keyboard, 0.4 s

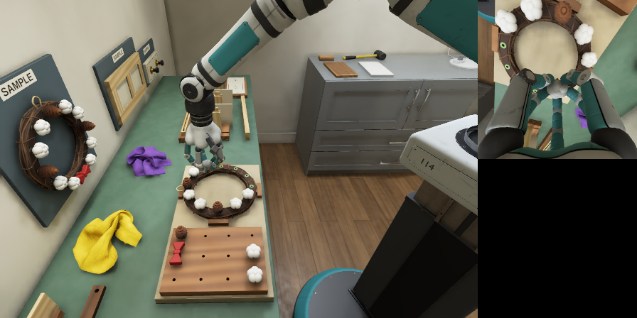R -104 502 606, 0 100 -1, -86 0 51, 30, tips 0 -23 146, 21 -7 146, 14 19 145, -14 19 146, -21 -7 146. Base. Camera 649, -1 62 78, 100 1 0

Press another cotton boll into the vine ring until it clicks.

> a17 f21 w74 x15
